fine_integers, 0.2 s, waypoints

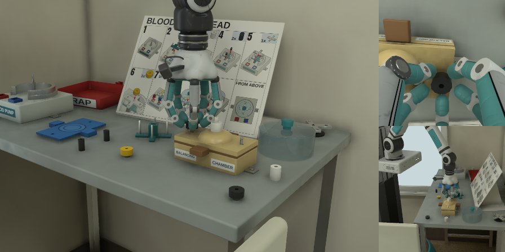R 541 -109 78, 0 -1 -100, 56 83 0, 33, tips 0 -25 146, 23 -7 146, 14 20 146, -14 20 146, -24 -8 146. Base. Camera 2 -778 337, 59 75 -30, 79 -62 2
54073,-10940,7787,9228,30006,-77,3288,0,-2487,14632,2322,-750,14646,1399,1993,14612,-1388,1970,14605,-2364,-769,14635,0,0,0

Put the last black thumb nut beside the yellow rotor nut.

54093,-10912,7787,15750,27176,-97,3317,0,-2432,14647,2343,-767,14658,1414,2012,14606,-1401,2005,14620,-2301,-771,14623,-3,-3,0
